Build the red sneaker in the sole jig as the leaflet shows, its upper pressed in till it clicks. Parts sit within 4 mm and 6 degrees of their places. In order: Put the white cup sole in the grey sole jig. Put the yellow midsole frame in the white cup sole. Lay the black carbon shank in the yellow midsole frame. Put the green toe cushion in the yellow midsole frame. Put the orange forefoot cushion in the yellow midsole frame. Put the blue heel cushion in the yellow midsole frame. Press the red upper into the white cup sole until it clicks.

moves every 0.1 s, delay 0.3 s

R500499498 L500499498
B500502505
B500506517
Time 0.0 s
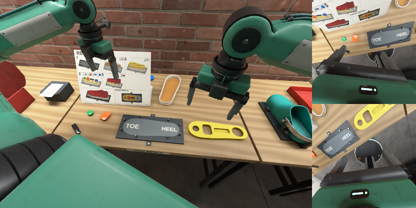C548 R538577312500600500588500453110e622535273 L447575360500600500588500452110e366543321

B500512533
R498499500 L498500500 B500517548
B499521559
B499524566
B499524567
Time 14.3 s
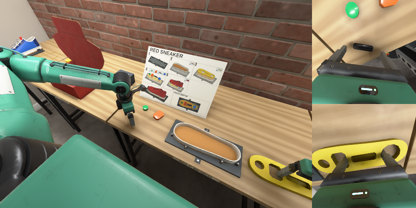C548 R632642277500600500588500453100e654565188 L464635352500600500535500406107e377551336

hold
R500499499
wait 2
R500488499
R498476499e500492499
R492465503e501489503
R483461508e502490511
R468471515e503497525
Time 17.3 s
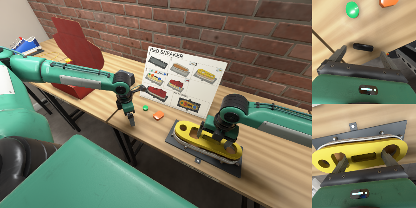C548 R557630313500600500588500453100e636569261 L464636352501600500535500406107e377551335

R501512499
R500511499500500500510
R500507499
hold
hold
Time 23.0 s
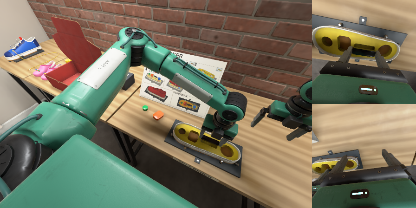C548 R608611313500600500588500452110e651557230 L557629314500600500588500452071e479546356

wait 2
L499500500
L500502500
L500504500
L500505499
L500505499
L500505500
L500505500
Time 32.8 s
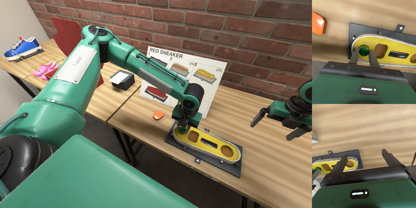C548 R608611314500600500588500452110e651557230 L530633329500600500588500452030e448547362

hold
hold
hold
hold
hold
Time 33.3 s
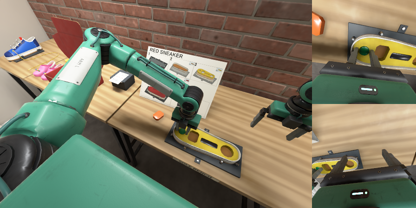C548 R608611314500600500588500452110e651557230 L530635329500600500588500452036e449548362

hold
L497491502500501500500
L493483506500502500512
L482485517501506500500
L470493529500510500521e461495498
L462501537500513500500e454499496
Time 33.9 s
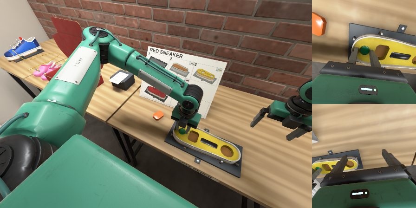C548 R608611314500600500588500452110e651557230 L529632330500600500587500451040e446546362

L460506539500514500510e453503494
L461507537500514500500
L465506534500512500505
L474504525500509500500
L483503516501506500500
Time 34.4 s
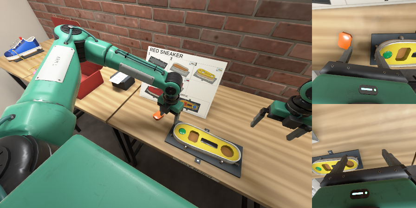C548 R608611313500600500588500452110e651557230 L510632349500600500573500432071e423546359

L492501508501503500500
hold
hold
hold
hold
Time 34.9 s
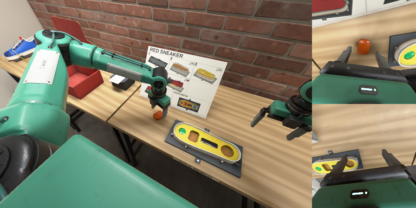C548 R609611314500600500588500452110e651557230 L502634358500600500566500425076e414548357

L499499499
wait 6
L500499498
hold
L500499499
hold
hold
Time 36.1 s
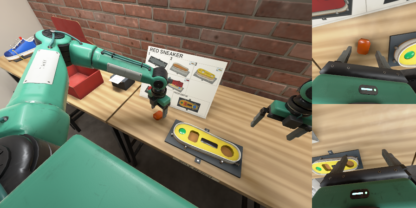C548 R608611314500600500588500452110e651557230 L502634357500600500566500425076e414548357

L499507500500501500485
L499515501500501500475e504505502
L499517501e506505503
L500513500
L500507499
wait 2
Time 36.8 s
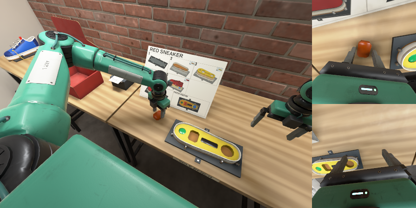C548 R608612314500600500588500452110e651557230 L502641358500600500566500424051e415551358

L499499499500500500487
L499499499
hold
hold
hold
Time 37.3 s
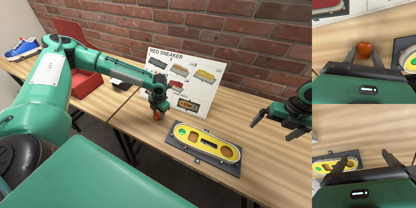C548 R608612314500600500588500452110e651557230 L502642358500600500566500424041e415552358

hold
L500489499
L501478498
L506467494500499500500
L513463487500497500500
L525472476500493500500e526485505
L536485467500491500500e543488508
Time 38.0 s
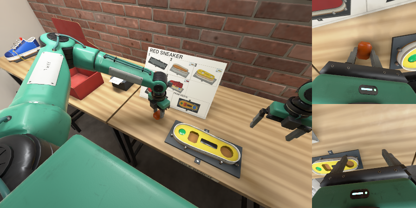C548 R608612314500600500588500452110e651557230 L502636357500600500566500425041e415548357

L542494462500490501500e553492509
L543498461500489501500
L543499461500488500500
L542500462500489499500
L540502464500490499500e555501498
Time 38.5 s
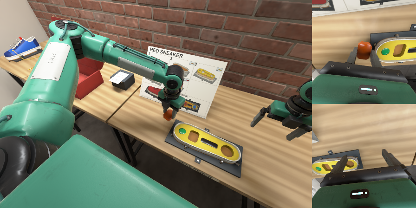C548 R608611314500600500588500452110e651557230 L520625342499600500576501435041e436541361

L535505468500491500500
L523511478500494500500
L510515490
L501510498500499499500
hold
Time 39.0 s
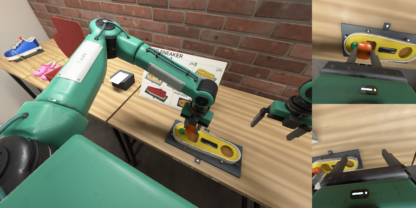C548 R608611314500600500588500452110e651557230 L541627323499600501587501451041e462543360

hold
hold
hold
hold
hold
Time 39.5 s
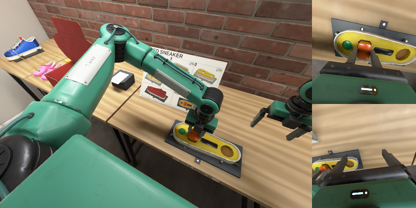C548 R608611314500600500588500452110e651557230 L543631322499600501588501452041e464545360

L498499500
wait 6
L499501500
L499503500
L499504499
L499505499
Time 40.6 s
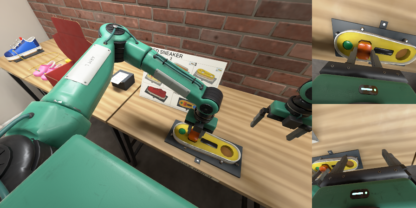C548 R608611314500600500588500452110e651557230 L542631322499600501588501452041e463545360

L499505499
L499505499500501499500
L499504500
L499504500500500500506
L499503499
